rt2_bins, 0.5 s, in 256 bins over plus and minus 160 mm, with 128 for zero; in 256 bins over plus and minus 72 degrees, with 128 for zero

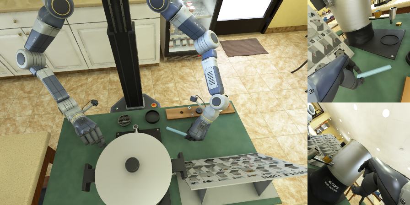R 568 -81 186, 68 41 -61, 39 50 77, 30, tips 15 15 124, 15 78 125, 7 44 74, -10 40 66, -21 39 59. L 498 305 42, -17 -25 -95, -84 55 0, 4, tips 16 -32 125, 16 -59 126, 7 -44 66, -10 -42 59, -22 -41 54. Base. Camera 830 113 807, -59 4 -81, 10 100 -2

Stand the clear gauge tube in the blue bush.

0 128 128 128 128 128 128 175 128 128 128 128 128 128 128 128 128 128 128 128 128 128 128 135 113 160 155 110 111 255 128 128 128 128 128 128 128 128 129 128 128 128 128 128 128 128 128 128
